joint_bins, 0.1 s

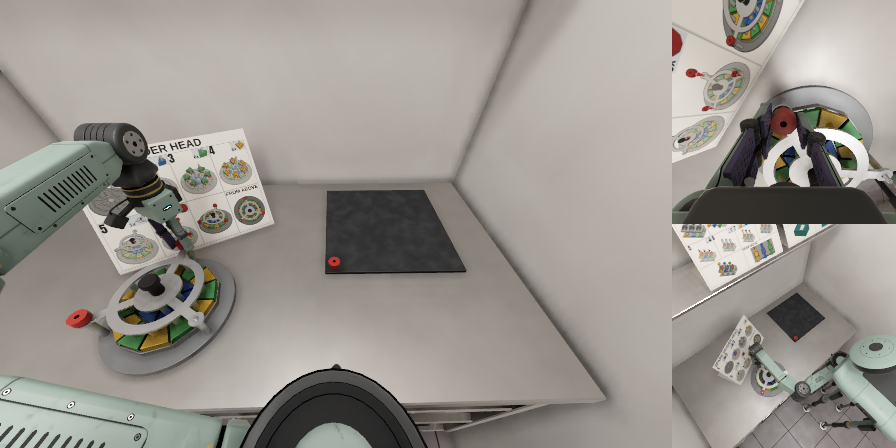R joints -89 111 89 88 69 92 -152, 623 371 101, 0 0 -100, -46 -89 0, 29. Torso joints 594. Base. Camera 239 -2 509, 73 -2 -68, -2 -100 0

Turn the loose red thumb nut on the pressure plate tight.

128 126 126 128 130 129 147 47 128 128 128 128
